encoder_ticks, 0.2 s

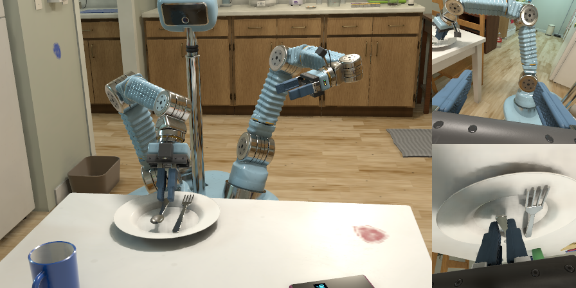R joints 31 3 27 88 -49 60 48, 533 -453 48, 46 -42 -78, 68 73 0, 13. L joints -17 1 -12 94 56 102 82, 351 89 174, -32 -92 -24, -94 34 -4, 94. Torso joints 195. Camera 1549 -1012 562, -78 54 -32, 58 81 -3
2397,2083,2360,3051,1493,2727,2594,13,1858,2061,1913,3112,2682,3209,2980,94,195

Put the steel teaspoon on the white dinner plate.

2401,2081,2354,3079,1486,2701,2610,0,1858,2061,1913,3112,2682,3209,2980,94,195
